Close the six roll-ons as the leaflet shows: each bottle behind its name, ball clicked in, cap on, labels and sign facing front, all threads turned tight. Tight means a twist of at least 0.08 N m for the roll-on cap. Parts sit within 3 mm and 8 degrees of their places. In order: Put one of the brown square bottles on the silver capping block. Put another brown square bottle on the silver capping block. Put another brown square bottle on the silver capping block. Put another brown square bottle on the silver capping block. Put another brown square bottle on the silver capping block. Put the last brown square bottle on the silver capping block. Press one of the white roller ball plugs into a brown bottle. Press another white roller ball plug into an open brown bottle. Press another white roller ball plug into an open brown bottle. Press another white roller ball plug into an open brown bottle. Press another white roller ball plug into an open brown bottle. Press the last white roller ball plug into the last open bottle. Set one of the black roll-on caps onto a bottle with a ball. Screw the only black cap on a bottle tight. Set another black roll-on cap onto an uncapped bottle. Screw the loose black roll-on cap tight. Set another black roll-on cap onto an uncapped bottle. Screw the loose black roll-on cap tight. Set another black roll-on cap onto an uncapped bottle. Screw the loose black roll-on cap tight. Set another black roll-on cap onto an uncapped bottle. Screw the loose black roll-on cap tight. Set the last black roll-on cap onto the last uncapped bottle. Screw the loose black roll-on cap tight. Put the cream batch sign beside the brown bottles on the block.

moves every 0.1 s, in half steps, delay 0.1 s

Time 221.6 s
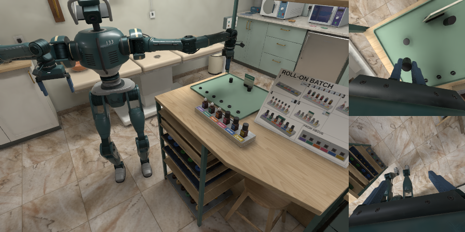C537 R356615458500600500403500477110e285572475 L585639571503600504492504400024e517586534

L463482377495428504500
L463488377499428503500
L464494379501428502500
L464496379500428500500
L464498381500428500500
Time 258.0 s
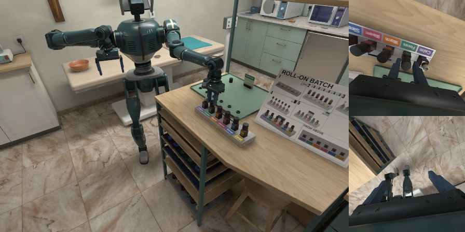C537 R407615511500600500403500477110e335572527 L544648474500600500433500574032e499593534

L500500500498386501500
L500500500498386501500
L498500501500388500500
L500500500500388500500
L500500500500386500500
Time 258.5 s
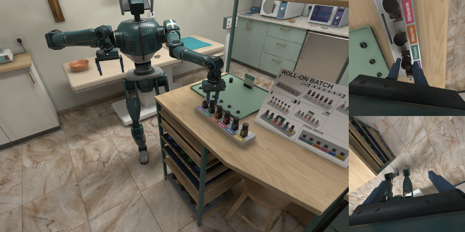C537 R407615511500600500403500477110e335572527 L544648474500600500402500480032e499593534

L500500500500388500500
L500500500500386500500
L500500500500386500500
L500500500500386500500
L500500500500388500500
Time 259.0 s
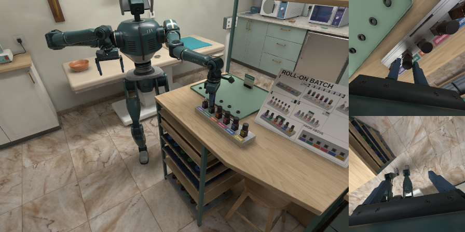C537 R407615511500600500403500477110e335572527 L544648474500600500468500405032e499592534

L500500500500386500500
L500500500500386500500
L500500500500388500500
L500500500500386500500
L500500500500386500500
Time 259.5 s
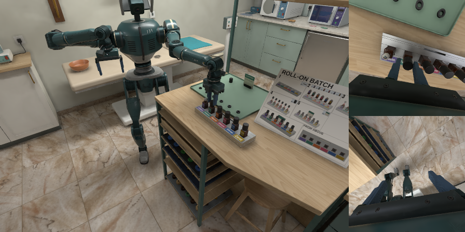C537 R407615511500600500403500477110e335572527 L544648474500600500557500418032e499592534

L500500500500386500500
L500500500500388500500
L500500500500388500500
L500500500500396500500
L500500500500434500500
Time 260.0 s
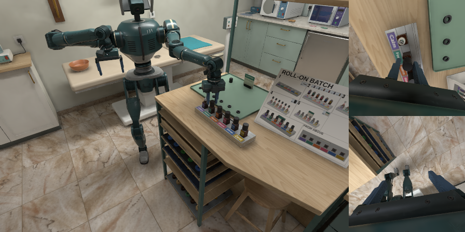C537 R407615511500600500403500477110e335572527 L544648474500600500598500518032e499592534

L500500500500476500500
L500500500500496500500
hold
L500500500500508500468
L500500500500546500500
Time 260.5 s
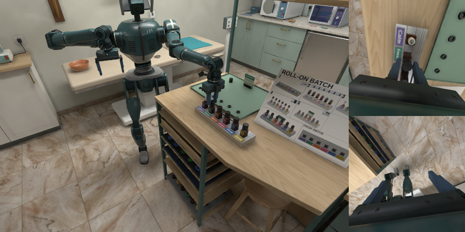C537 R407615511500600500403500477110e335572527 L544648474500600500589500546032e499592534

L500500500500588500500
L500502500500608500500
L499502498501614502500
L497502499501614502500
L497502499500614500500
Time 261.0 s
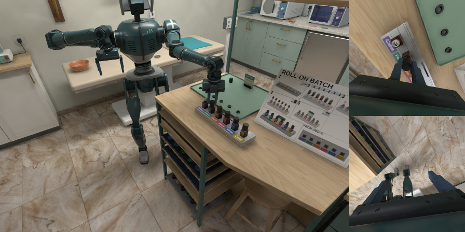C537 R407615511500600500403500477110e335572527 L544648474500600500597500475024e499592535

L496502499500614500500
L496502499501612502500
L497502499501614502500
L496502499501614502500
L496502499501614502500
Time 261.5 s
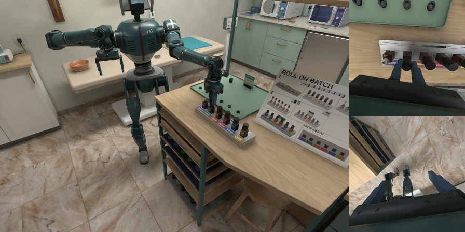C537 R407615511500600500403500477110e335572527 L544648474501600500527500404024e499592534

L496502499501616502500
L496502501501612504500
L496502501501612502500
L498502501503614501500
L498502501503612501500
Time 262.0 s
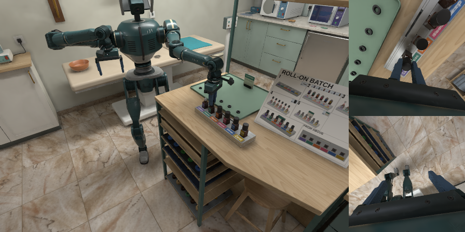C537 R407615511500600500403500477110e335572527 L544648474501600500430500428024e499593534

L498502501501614502500
L497502503501612502500
L496502501503614501500
L498502501503612501500
L499502503501612504500
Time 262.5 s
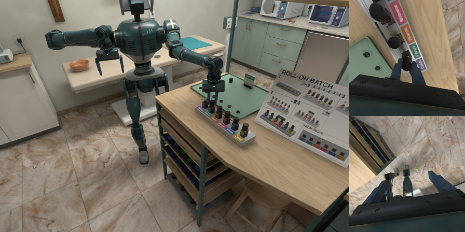C537 R407615511500600500403500477110e335572527 L544649474501600500403501523024e499593534

L499502503501614504500
L496502501503614501500
L496502501503614501500
L498502501503614501500
L499500503503614501500
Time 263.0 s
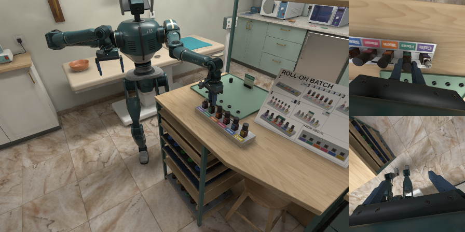C537 R407615511500600500403500477110e335572527 L544649474501600500470500596024e499593534

L499500503503614501500
L499500503503604501500
L501500502501566502500
L501500502501526502500
hold
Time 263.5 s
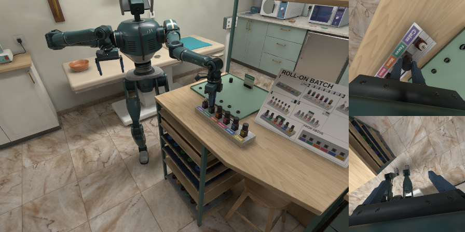C537 R407615511500600500403500477110e335572527 L544649474500600500557500582024e499593534

hold
L498500501502450499510
L498500501500402500508
L500500500500382500500
L500500500500380500500
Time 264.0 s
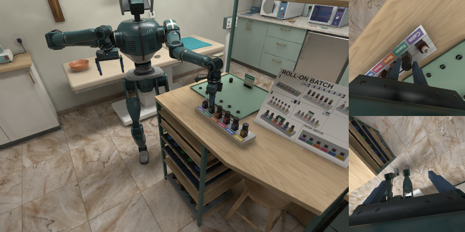C537 R407615511500600500403500477110e335572527 L543649474500600500527500596032e499593534

L500500500500380500500
L500500500498380501500
L500500500498380501500
L500500500500380500500
L500500500500380500500
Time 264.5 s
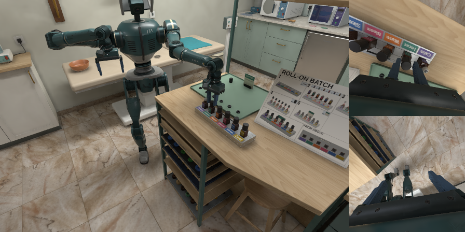C537 R407615511500600500403500477110e335572527 L544649474500600500426500567032e499593534

L500500500500380500500
L500500500500380500500
L500500500500380500500
L500500500500380500500
L500500500499380498500
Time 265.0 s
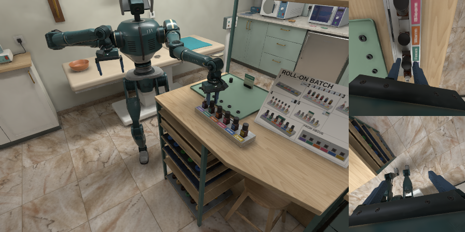C537 R407615511500600500403500477110e335572527 L544649474500600500406500465032e499593535

L500500500499380498500
L500500500500378500500
L500500500500380500500
L502500499500380500500
L500500500500378500500
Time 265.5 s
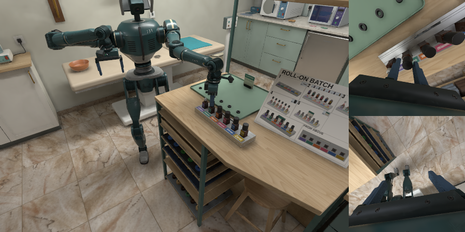C537 R407615511500600500403500477110e335572527 L544649474500600500478500402032e499593534

L500500500500378500500
L500500500500380500500
L500500500500380500500
L500500500499380498500
L500500500499378498500
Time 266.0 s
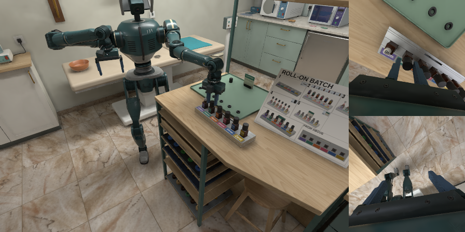C537 R407615511500600500403500477110e335572527 L544649474500600500584500446032e500593535

L500500500500380500500
L500500500498388501500
L500500500500428500500
L498500501500474500500
L500500500500496500500
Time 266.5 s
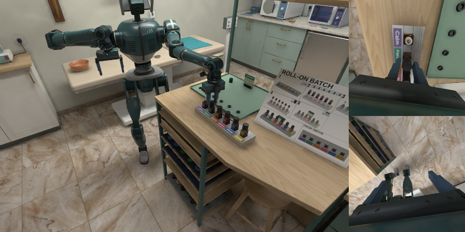C537 R407615511500600500403500477110e335572527 L543649474500600500592500538032e499593534

hold
hold
L502500499500544500468
L500500500500586500500
L500500500500606500500
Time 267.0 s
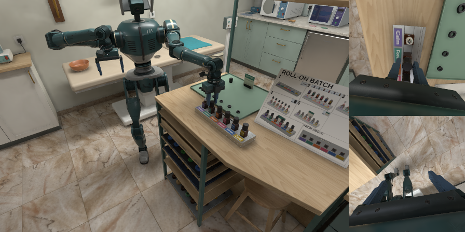C537 R407615511500600500403500477110e335572527 L544649474500600500595500530032e499593534

L498502501500606500500
L498502501501608502500
L498502501501606502500
L498502501501608502500
L497502499500606500500
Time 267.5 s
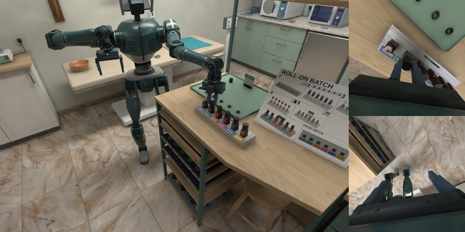C537 R407615511500600500403500477110e335572527 L544649474500600500578500437024e499593534

L497502499502608499500
L496502501503608501500
L496502501501606502500
L496502501501606502500
L496502501503606501500
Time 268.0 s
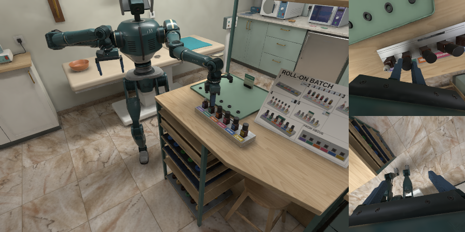C537 R407615511500600500403500477110e335572527 L544649474501600500492500400024e499593534

L496502501503608501500
L498502501501608502500
L498502501501602502500
L499502503503578501500
L497502503503552501500
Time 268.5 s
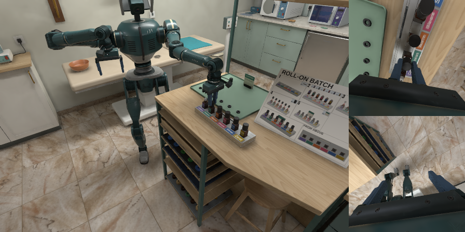C537 R407615511500600500403500477110e335572527 L544649474501600500413500450024e499593534

L499502503501538502500
L498502501501534502500
L498502501503534501500
L498502501503540501500
L499502503501564502500
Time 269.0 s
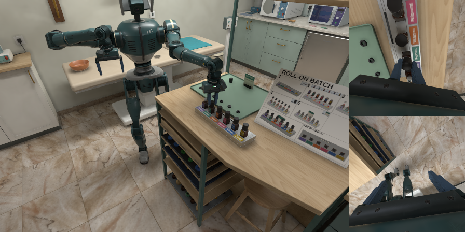C537 R407615511500600500403500477110e335572527 L544649474501600500401501484024e499593535

L499502503501586502500
L499502503501582502500
L498502501503566501500
L498502501503558501500
L499502503501556502500
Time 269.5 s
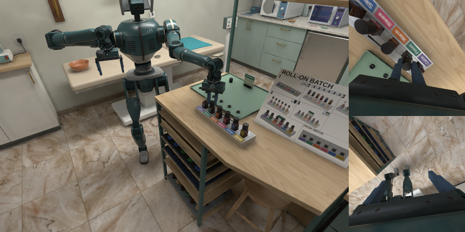C537 R407615511500600500403500477110e335572527 L544649474501600499411501545024e499593534

L499502503501556502500
L498502501503554501500
L498502501503554501500
L499502503501554502500
L499502503501556502500
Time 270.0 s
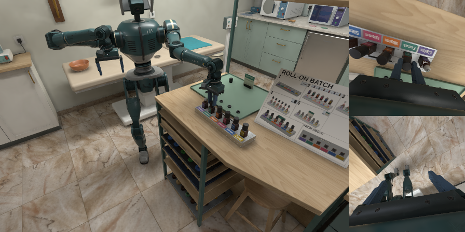C537 R407615511500600500403500477110e335572527 L544649474501600500449500586024e499593535

L499502503503556501500
L499502503503556501500
L499502503503556501500
L499502503503556501500
L499502503503554501500
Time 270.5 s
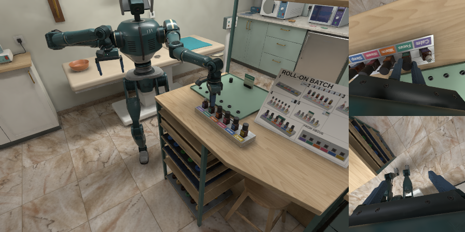C537 R407615511500600500403500477110e335572527 L544649474501600500497500600024e499594534

L499502503503554501500
L499502503501554502500
L500500500500492500500
hold
hold
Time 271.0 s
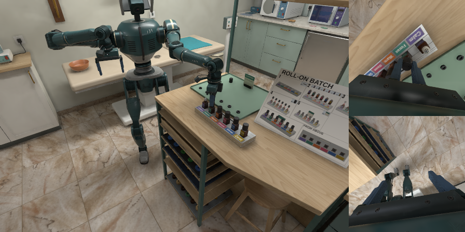C537 R407615511500600500403500477110e335572527 L544649474500600500530500595024e499594535

hold
L500500500500498500500
L500500500500500500500
L500500500500510500500
L500500500500520500500
L500500500500528500500
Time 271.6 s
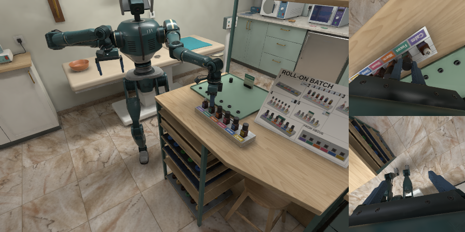C537 R407615511500600500403500477110e335572527 L544649474501600500528500596024e499594535

L500500500500526500500
L500500500500516500500
hold
hold
L500500500500502500514
hold
